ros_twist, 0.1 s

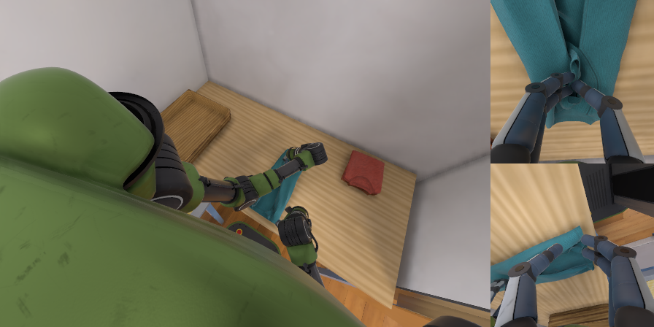R 268 -50 102, 0 14 -99, -96 28 3, 28, tips 0 -23 145, 12 22 147, -12 22 146. L 542 50 37, 0 0 -100, 22 98 0, 0, tips 0 7 146, 12 -5 147, -12 -5 147. Base. Camera 85 34 843, 38 25 -89, 55 -84 0

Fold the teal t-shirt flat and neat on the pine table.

right_twist: {linear: {x: 0.000, y: 0.000, z: 0.000}, angular: {x: 0.00, y: 0.00, z: 0.00}}
right_gripper: {position: 0.028}
right_thumb: {thumb_x: 0.000, thumb_y: 0.000, thumb_z: 0.000}
right_index: {index_x: 0.000, index_y: 0.000, index_z: 0.000}
right_middle: {middle_x: 0.000, middle_y: 0.000, middle_z: 0.000}
left_twist: {linear: {x: 0.002, y: -0.016, z: 0.022}, angular: {x: 0.00, y: 0.00, z: 0.00}}
left_gripper: {position: 0.000}
left_thumb: {thumb_x: 0.000, thumb_y: 0.000, thumb_z: 0.000}
left_index: {index_x: 0.000, index_y: 0.000, index_z: 0.000}
left_middle: {middle_x: 0.000, middle_y: 0.000, middle_z: 0.000}
cmd_vel: {linear: {x: 0.000, y: 0.000}, angular: {z: 0.00}}
